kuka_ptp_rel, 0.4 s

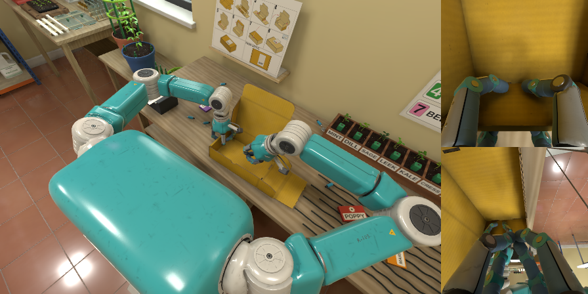R joints 84 61 -58 131 95 -64 -34, 362 -70 149, 9 53 -84, -58 72 39, 0, tips 0 -7 123, 9 0 124, 0 7 123, -24 0 132. L joints 80 41 -67 104 -95 88 -61, 441 93 24, -1 -9 -100, -75 -66 6, 15, tips 0 21 118, 19 0 118, 0 -7 117, -6 0 117. Torso joints 312. Base. Camera -51 -229 733, 51 34 -79, 59 -81 3

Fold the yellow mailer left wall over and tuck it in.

R: PTP_REL {A1 6.31, A2 -18.11, A3 -6.37, A4 -6.65, A5 -14.78, A6 -2.08, A7 20.51}
R: GRIP(0.0)
L: GRIP(0.0)
L: SET_index({index_x 0.0, index_y 1.0, index_z 0.0})
L: SET_middle({middle_x 0.0, middle_y 0.0, middle_z 1.0})
